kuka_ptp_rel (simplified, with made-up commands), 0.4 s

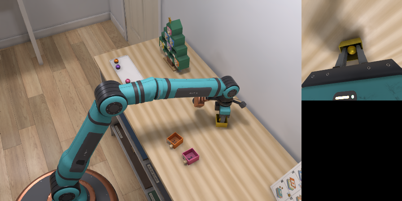R joints 24 25 81 0 74 -157, 824 -342 27, 0 0 -100, -73 -68 0, 29. Base. Camera -168 -968 1322, 45 54 -71, 75 -67 -3

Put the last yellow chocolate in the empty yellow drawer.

PTP_REL {A1 0.02, A2 0.10, A3 0.02, A4 0.01, A5 0.01, A6 -0.03}
GRIP(32.9)
